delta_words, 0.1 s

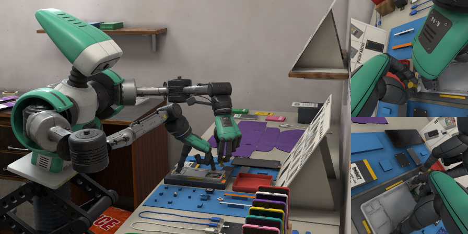R 57 571 1524, -7 100 6, 97 6 23, 71, tips 15 -12 123, 16 106 124, 7 43 74, -10 40 66, -21 39 59. L 139 539 1533, -4 99 14, -22 -15 96, 3, tips 15 -36 125, 25 -54 125, 5 -56 125, -10 -43 56, -21 -41 51. Base. Camera 614, 0 25 97, 100 2 0

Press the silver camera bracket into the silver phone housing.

R left 10 up 12 near 11 tipaway 0 open 1t500500500i500500500m500500500r500500500l500500500 L up 1 tipaway 0 close 3t503482493i497509496m500508496r500500500l500500500 B500500500
